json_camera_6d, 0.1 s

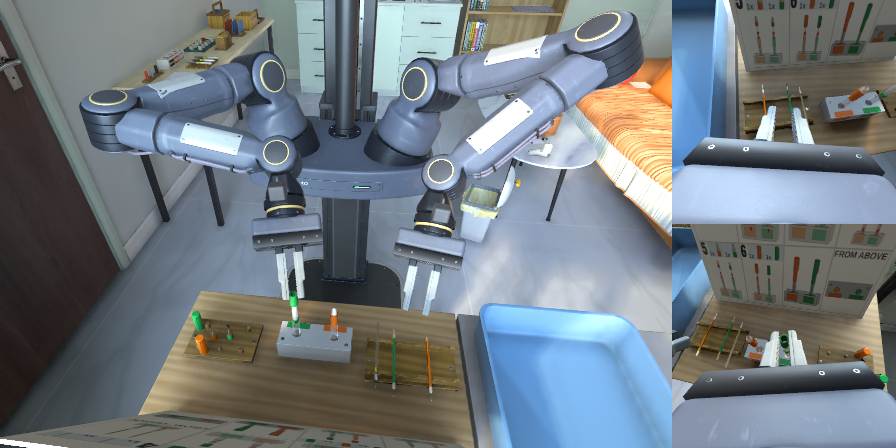R -69 108 632, 12 98 -19, -99 10 -11, 12. L 134 135 654, -24 96 -13, -95 -20 25, 22. Base. Camera 1401, 0 -78 -62
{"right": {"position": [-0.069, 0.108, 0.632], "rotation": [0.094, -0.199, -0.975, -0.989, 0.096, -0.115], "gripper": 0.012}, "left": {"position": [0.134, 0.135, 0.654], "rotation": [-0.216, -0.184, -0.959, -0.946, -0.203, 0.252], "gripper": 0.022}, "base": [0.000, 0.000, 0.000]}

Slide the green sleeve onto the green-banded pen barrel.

{"right": {"position": [-0.070, 0.113, 0.634], "rotation": [0.094, -0.199, -0.975, -0.989, 0.096, -0.114], "gripper": 0.008}, "left": {"position": [0.134, 0.136, 0.654], "rotation": [-0.216, -0.184, -0.959, -0.946, -0.202, 0.252], "gripper": 0.022}, "base": [0.000, 0.000, 0.000]}
